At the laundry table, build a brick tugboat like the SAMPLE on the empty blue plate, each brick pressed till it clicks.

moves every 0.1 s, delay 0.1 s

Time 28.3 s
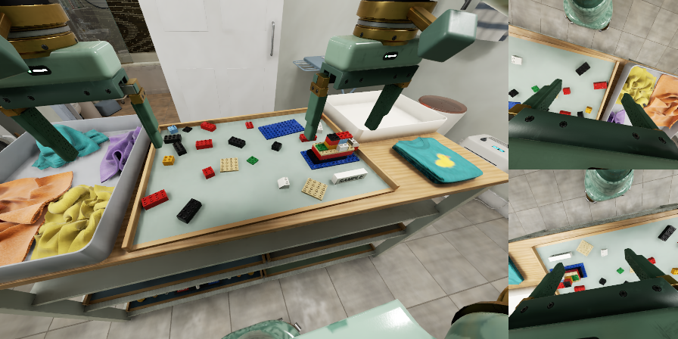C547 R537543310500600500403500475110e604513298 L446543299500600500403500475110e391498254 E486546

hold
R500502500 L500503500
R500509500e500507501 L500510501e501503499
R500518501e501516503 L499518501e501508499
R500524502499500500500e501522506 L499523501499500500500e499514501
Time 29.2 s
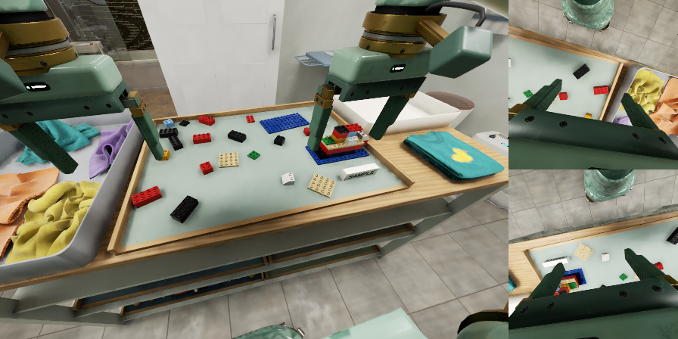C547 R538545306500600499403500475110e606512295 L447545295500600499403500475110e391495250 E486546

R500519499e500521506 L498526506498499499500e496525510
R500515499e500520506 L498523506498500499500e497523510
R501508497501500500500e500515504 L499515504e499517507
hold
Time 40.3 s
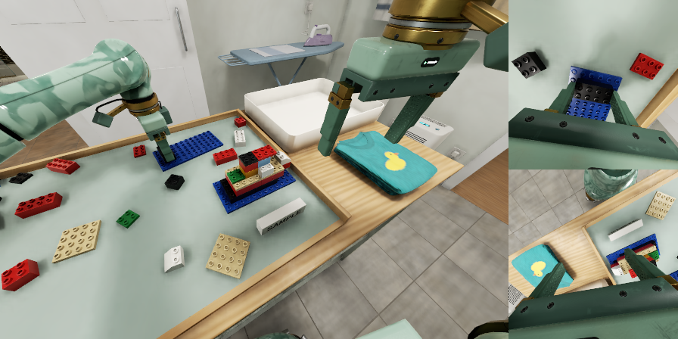C547 R540542299500600500403500475110e607512293 L435581342499600500438500579062e405534277 E486546

L500506499
L500509499
L500511500
L500511500
hold
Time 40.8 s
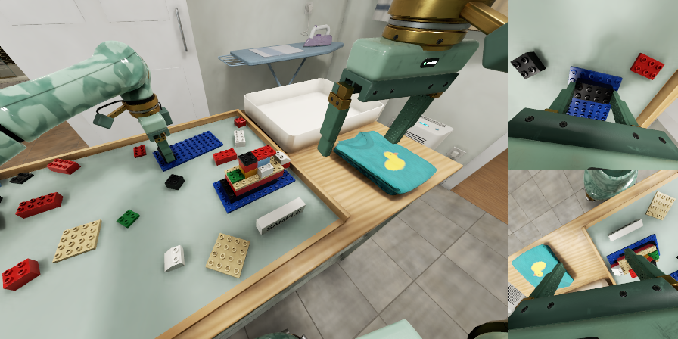C547 R540542299500600500403500475110e607512293 L435582342500600500438499579062e404535277 E486546

L500509499499500500500
hold
L500508499
L500504499
L500500499500500500512
L500499499
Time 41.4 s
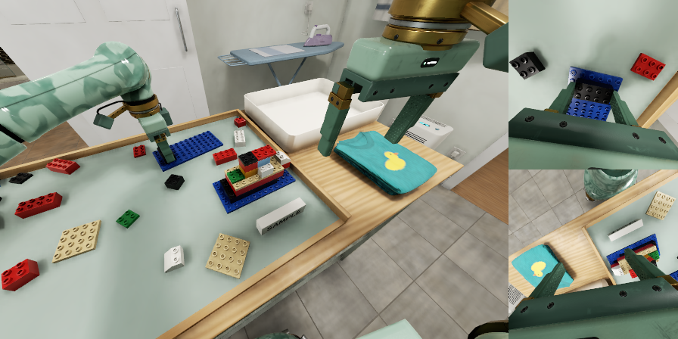C547 R540542299500600500403500475110e607512293 L435582342500600500438500579067e404535277 E486546

hold
hold
L500496499
L496482497
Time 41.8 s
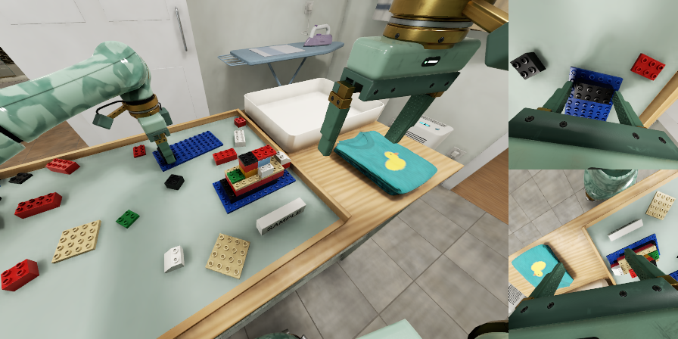C547 R540542299500600500403500475110e607512293 L435582341500600500438500579074e404535277 E486546

L489469492500499500500
L473475480500497500500
L457488469500496500507
L449496465499496499500
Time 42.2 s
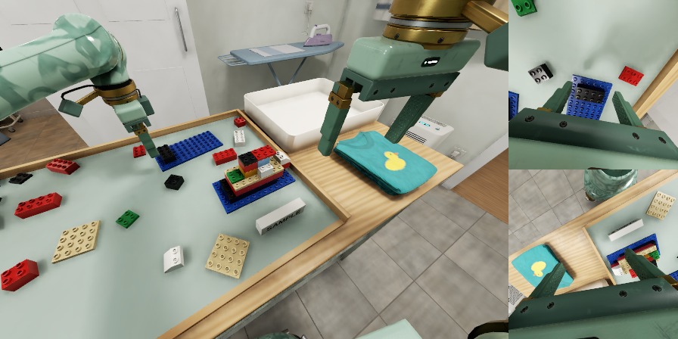C547 R540542299500600500403500475110e607512293 L426572336499600501436499577074e398529273 E486546

L448499463499495500500
L449500463499495500500
L449500463499496500500
L448500463500496500500
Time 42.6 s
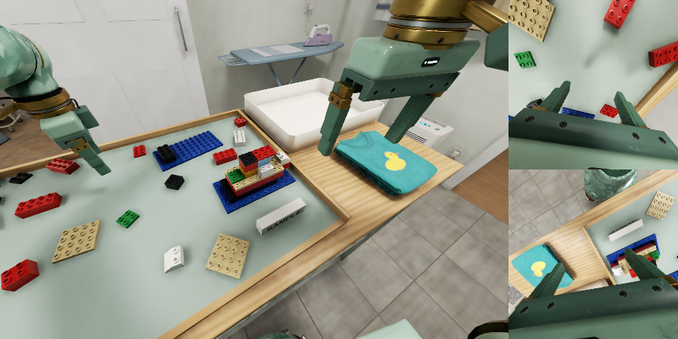C547 R540542299500600500403500475110e607512293 L404572320500600500431500572081e380530256 E486546

L448500463500495500500
L448499463499495500500
L448499463499496500500
L448500463499496501500
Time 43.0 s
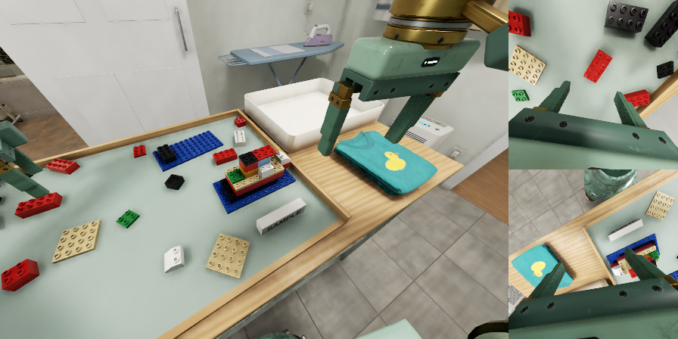C547 R540542299500600500403500475110e607512293 L381571304501600501426500568081e369532237 E486546

L450501464499495501500
L457506469500496500500
L466511476500497500500
L481511486
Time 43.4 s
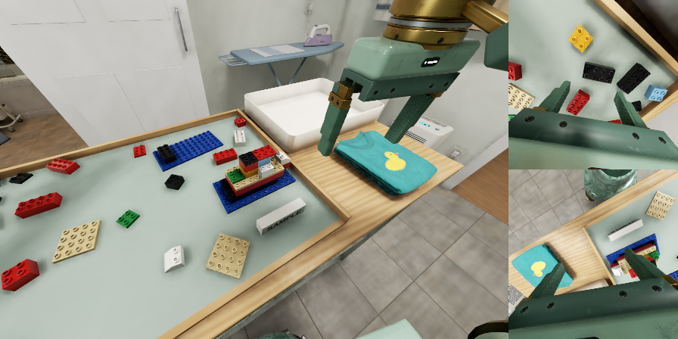C547 R540542299500600500403500475110e607512293 L361573289501600501422500563081e365535221 E486546

L494508495
L500504500
L501502500
hold
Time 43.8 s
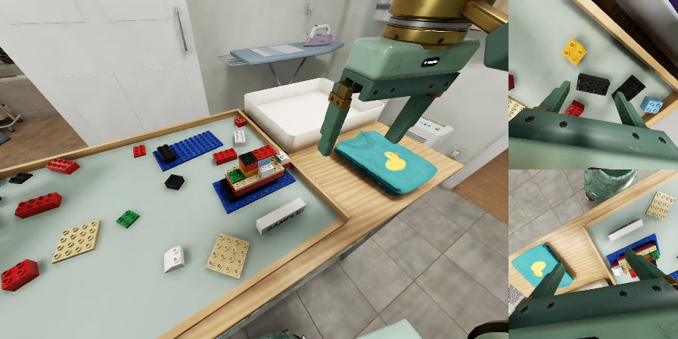C547 R540542299500600500403500475110e607512293 L358576287500600500422500562081e364536217 E486546

hold
hold
L500509500500500500496
L501519500
L501517500
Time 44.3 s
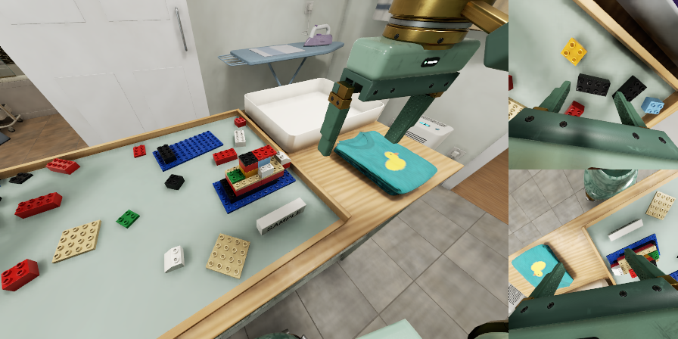C547 R540542299500600500403500475110e607512293 L358578287500600500422500562077e364537217 E486546

L500510499
L500505499
L501502500500500500460
L501500500500500500460
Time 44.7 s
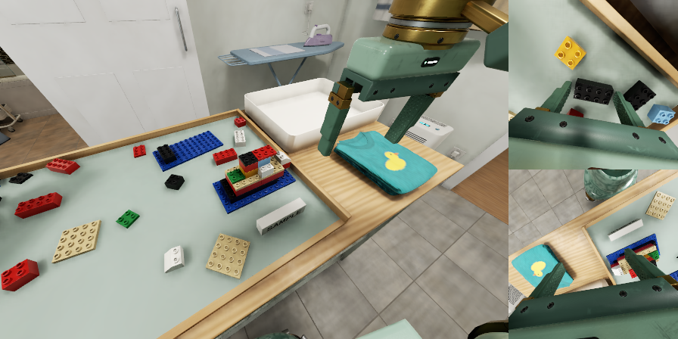C547 R540542299500600500403500475110e607512293 L358584287500600500422500562077e364538216 E486546

L500499500500500500490
L500499499500500500490
L500497500500500500490
L501482500
L506467503500501500500
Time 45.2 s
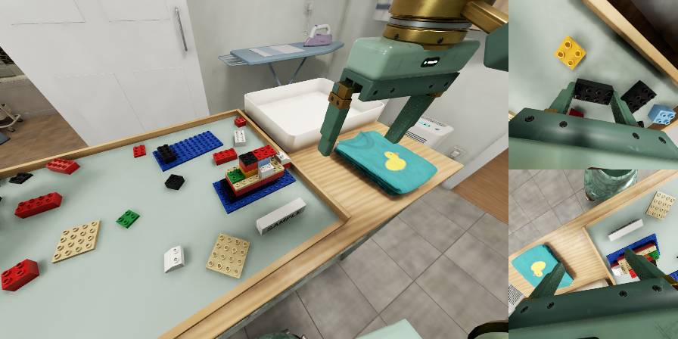C547 R540542299500600500403500475110e607512293 L358584287500600500422500562062e364538216 E486546

L522469515500502500500
L538481527500503500500
L547491533500504500500
L550496535500504500500
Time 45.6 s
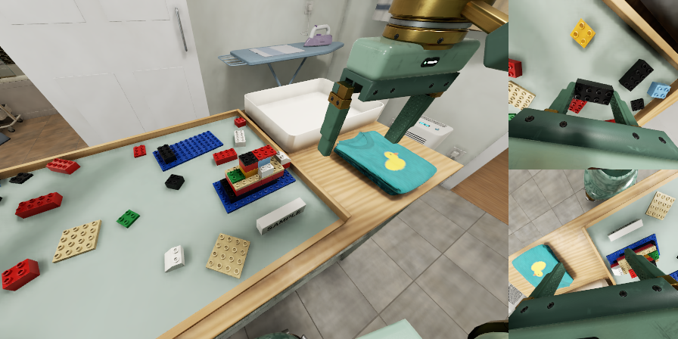C547 R540542299500600500403500475110e607512293 L367572294500600500423500564062e365534224 E486546

L550498535500504500500
L550498535500504500500
L550498535501504499500
L550498534501504499500
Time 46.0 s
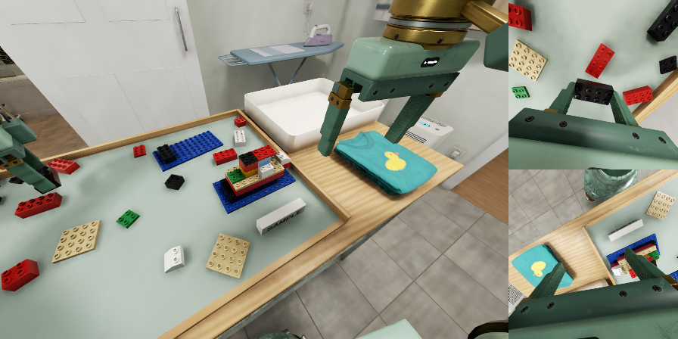C547 R540542299500600500403500475110e607512293 L389571310499600499428500569062e372531242 E486546

L549498534501504500500
L549498535501504500500
L550498535501504500500
L549499535501504500500
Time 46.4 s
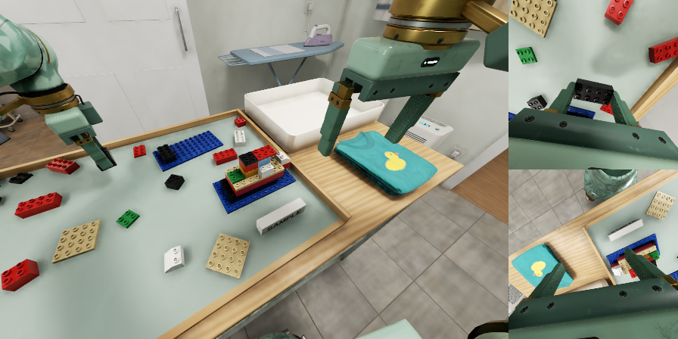C547 R540542299500600500403500475110e607512293 L411570325500600500432500573062e384529260 E486546

L549498535501504500500
L548499534501504499500
L542505529501503500500
L533511523501503500500
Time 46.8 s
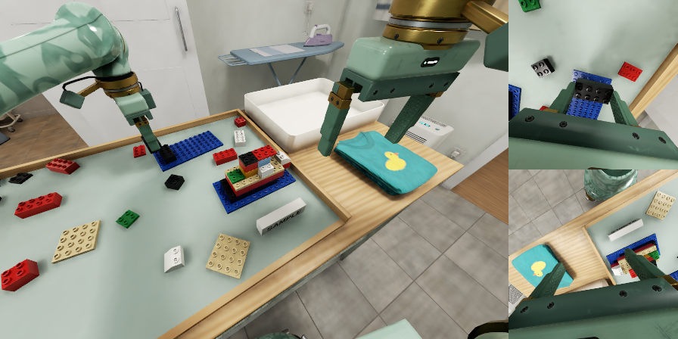C547 R540542299500600500403500475110e607512293 L433570341500600499436501577062e405528276 E486546

L518510513
L504508504
L498504500
L499502500
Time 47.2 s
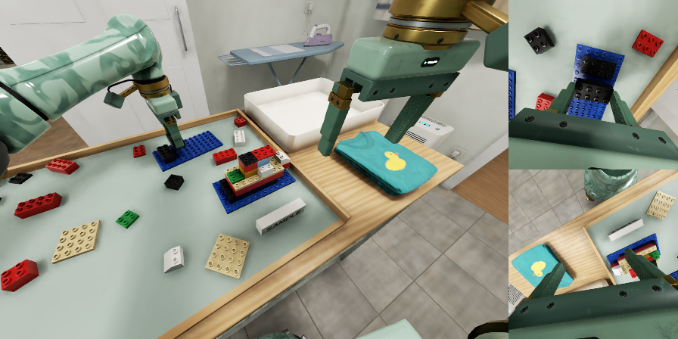C547 R540542299500600500403500475110e607512293 L442574347500600500438500579062e415531281 E486546

L500501500
hold
hold
hold
hold
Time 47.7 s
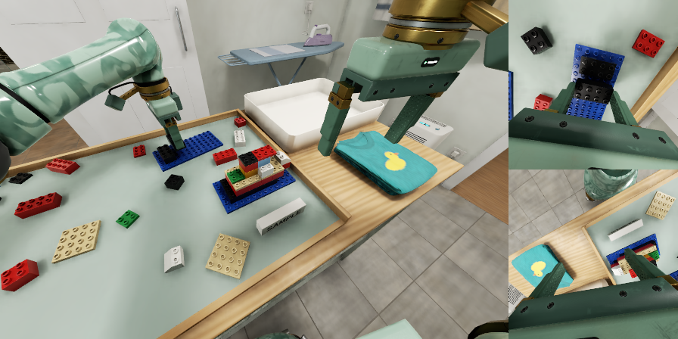C547 R540542299500600500403500475110e607512293 L442575347500600500438500579062e415531281 E486546

L499502499
L499505498
L499507498
L499507499
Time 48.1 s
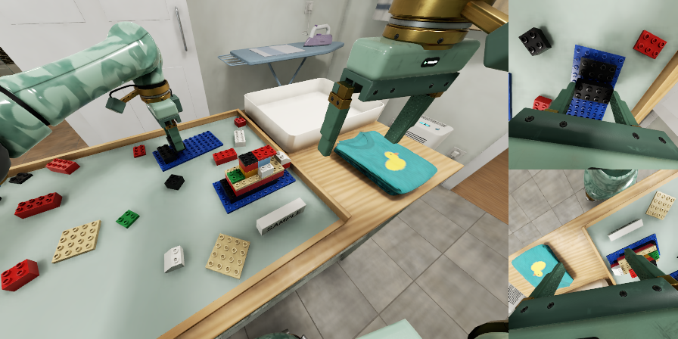C547 R540542299500600500403500475110e607512293 L442577347500600500438500579062e414532281 E486546

L499507499
L499508498
L499506498
L500504499
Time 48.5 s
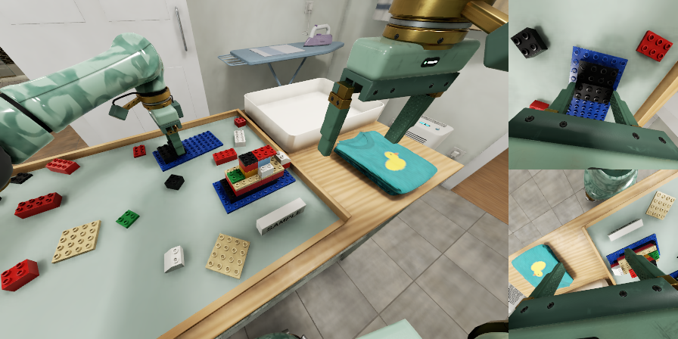C547 R540542299500600500403500475110e607512293 L441580347500600500438500579062e413534281 E486546

L500502499
hold
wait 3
L500501500
L500502501
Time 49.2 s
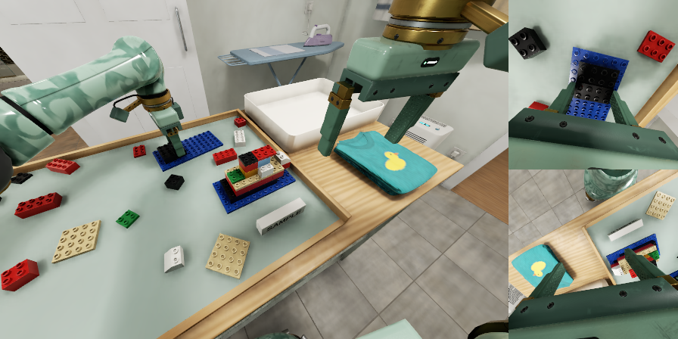C547 R540542299500600500403500475110e607512293 L441581347500600500438500579062e413535281 E486546

L500504501
L500507500
L500510500
L500513500499500500500
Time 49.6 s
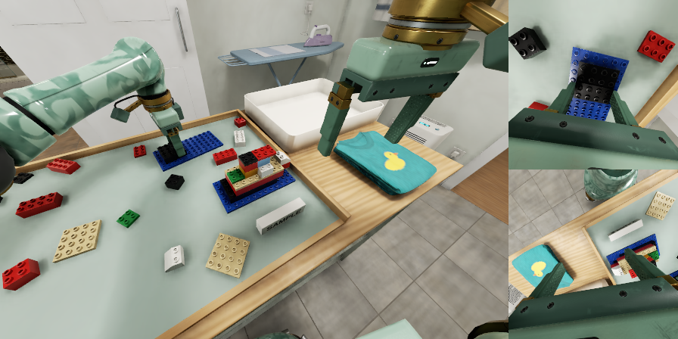C547 R540542299500600500403500475110e607512293 L441581347500600501438500579062e413535281 E486546

hold
L500511500
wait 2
L500505500
L500501499500500500512
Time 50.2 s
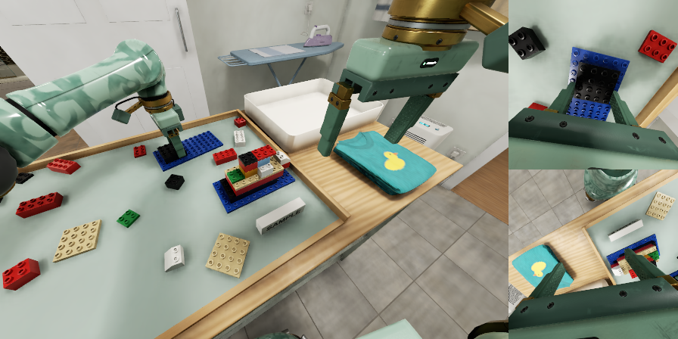C547 R540542299500600500403500475110e607512293 L441582347500600500438500579062e413536282 E486546

L500500499
L500499499
hold
L499496500
